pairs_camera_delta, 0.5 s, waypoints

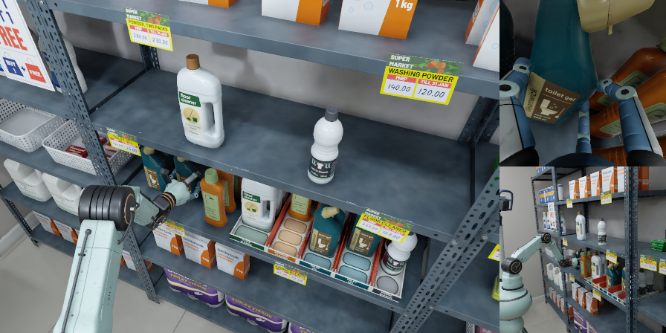R -205 43 1340, 46 -45 77, 89 30 -35, 73, tips 0 -86 143, 17 15 148, -20 15 147. Base. Camera 1071, 0 -72 -69

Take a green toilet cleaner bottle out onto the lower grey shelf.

position x=+1 y=+3 z=+2 rotation rx=+0.3 ry=-0.2 rz=+0.1 grip=-15 thumb thumb_x=+0 thumb_y=+31 thumb_z=+8 index index_x=-4 index_y=-20 index_z=-6 middle middle_x=+9 middle_y=-22 middle_z=-9 | base forward=+0 left=+0 turn_left=+0.0
